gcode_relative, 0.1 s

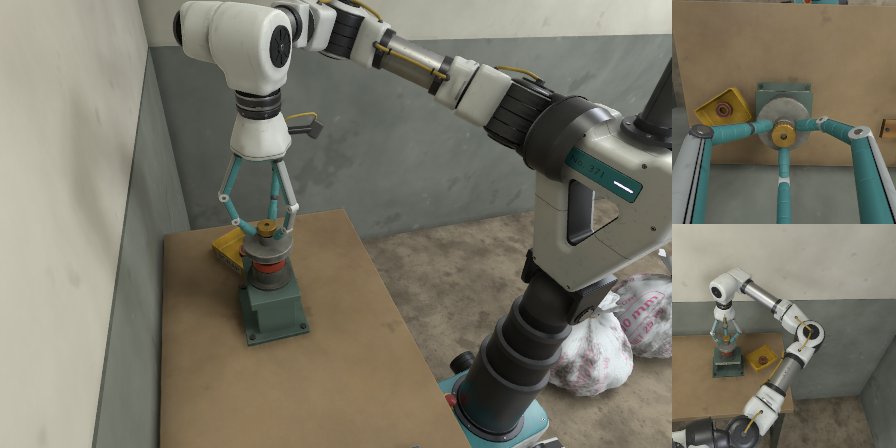R 538 -216 219, 0 0 -100, 58 81 0, 35, tips 0 -24 198, 20 12 199, -21 12 199. Camera 665 283 648, -35 -69 -63, -91 41 6

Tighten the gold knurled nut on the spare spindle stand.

G91 G1 X0.0 Y0.0 Z0.0 A0.0 B0.0 C10.7 S38.8
